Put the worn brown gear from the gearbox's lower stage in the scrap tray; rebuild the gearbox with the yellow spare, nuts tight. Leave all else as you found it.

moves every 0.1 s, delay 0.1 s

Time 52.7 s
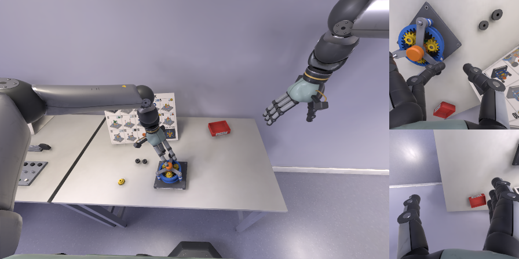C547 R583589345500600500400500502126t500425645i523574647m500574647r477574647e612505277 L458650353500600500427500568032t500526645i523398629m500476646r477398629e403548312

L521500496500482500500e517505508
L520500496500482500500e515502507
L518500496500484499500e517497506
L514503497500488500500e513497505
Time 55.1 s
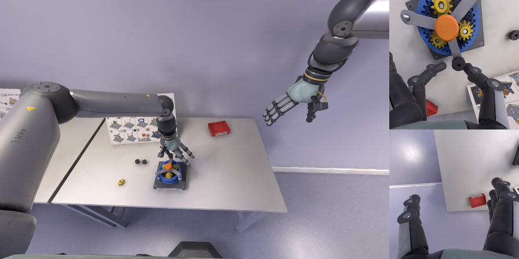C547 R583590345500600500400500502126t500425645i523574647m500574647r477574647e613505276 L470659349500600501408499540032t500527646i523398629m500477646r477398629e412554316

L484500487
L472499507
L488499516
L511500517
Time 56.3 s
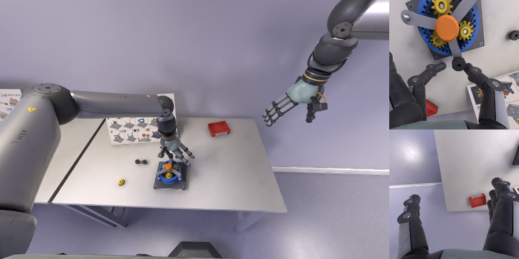C547 R583590345500600500400500502126t500425645i523574647m500574647r477574647e613505276 L470660349500600501408499540032t500527646i523398629m500477647r477398629e412555316

L484499488t500497499
L472499508e485495494
L487499516e499498500
L510500516e518502507
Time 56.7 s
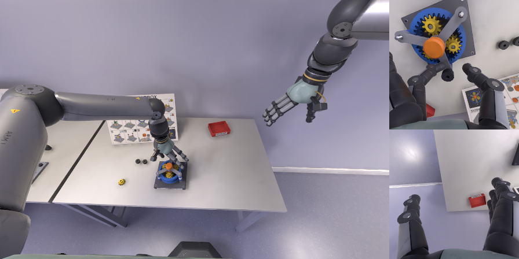C547 R583590346500600500400500502126t500425645i523574647m500574647r477574647e613505277 L464659350500600500408500540029t500525645i523398629m500477647r477398629e408554315

L512499521e523500508
L506498527m500501500e519501507
L515499512m500505499e519503507
L527500491m500505498
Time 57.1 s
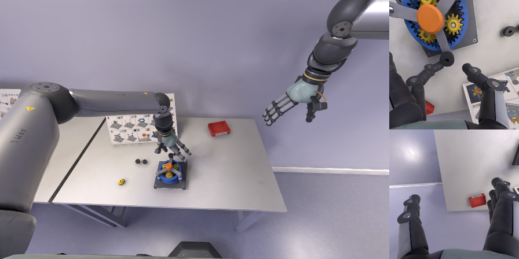C547 R583590346500600500400500502126t500425645i523574647m500574647r477574647e612505277 L470660357500600500408500540031t500524645i523398629m500476647r477398629e416554318

L511498482m500502499
L488498479
L485499475
L494500472
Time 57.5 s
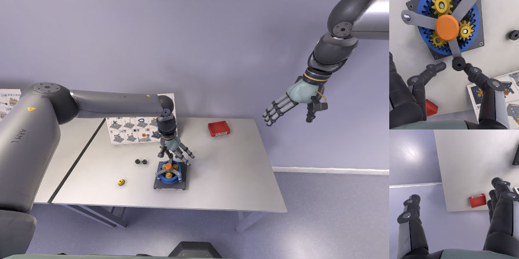C547 R583590345500600500400500502126t500425645i523574647m500574647r477574647e613505276 L470659349500600501408499540032t500527645i523398629m500478646r477398629e412554316

L484499487
L472499507
L487500516
L510500517
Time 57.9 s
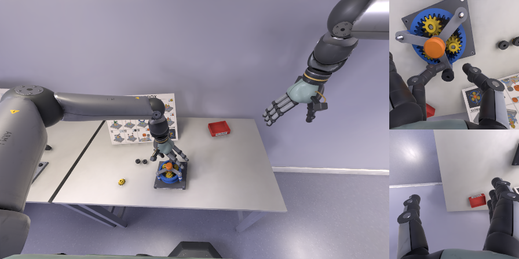C547 R583590346500600500400500502126t500425645i523574647m500574647r477574647e613505277 L464659350500600500408500540029t500525645i523398629m500478646r477398629e408555315

L512499521e523498509
L505498527m500502500
L515499512
L527500490m500505499
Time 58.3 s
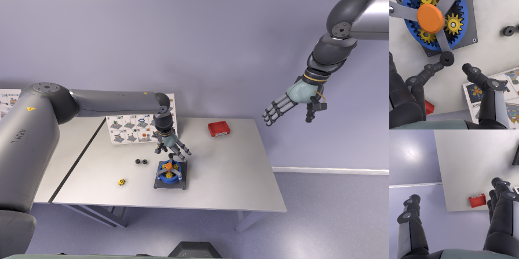C547 R583591345500600500400500502126t500425645i523574647m500574647r477574647e612505277 L472660356500600500408500540030t500525645i523398629m500476646r477398629e416555317

L511499481m500501500
L487498480
L485499475
L493499472
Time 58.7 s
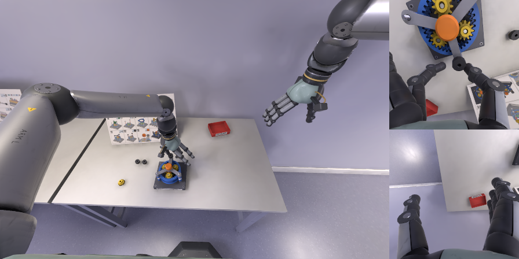C547 R583590345500600500400500502126t500425645i523574647m500574647r477574647e613505276 L470659349500600501408499540032t500527645i523398629m500477646r477398629e412555316

L484499488
L472499507
L488500516
L510500517e519499508
